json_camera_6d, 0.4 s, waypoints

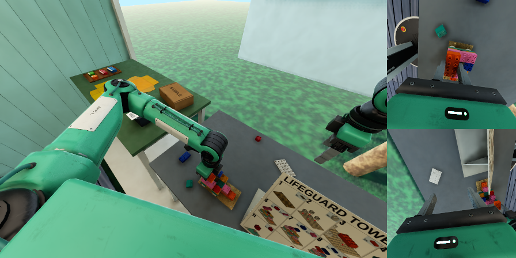R 413 68 405, 1 67 74, -74 51 -44, 80. L 61 191 549, 0 67 74, 63 -58 52, 30. Base. Head 15 48. Camera 669, 0 -67 -74
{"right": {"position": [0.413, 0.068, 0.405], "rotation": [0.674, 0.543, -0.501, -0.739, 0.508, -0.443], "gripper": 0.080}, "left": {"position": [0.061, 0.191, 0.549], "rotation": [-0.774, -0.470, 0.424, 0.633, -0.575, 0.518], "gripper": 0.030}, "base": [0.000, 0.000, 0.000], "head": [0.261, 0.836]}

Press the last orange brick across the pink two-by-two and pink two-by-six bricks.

{"right": {"position": [0.413, 0.068, 0.406], "rotation": [0.674, 0.543, -0.502, -0.739, 0.508, -0.443], "gripper": 0.080}, "left": {"position": [0.063, 0.195, 0.551], "rotation": [-0.774, -0.470, 0.424, 0.633, -0.575, 0.519], "gripper": 0.000}, "base": [0.000, 0.000, -0.001], "head": [0.259, 0.836]}
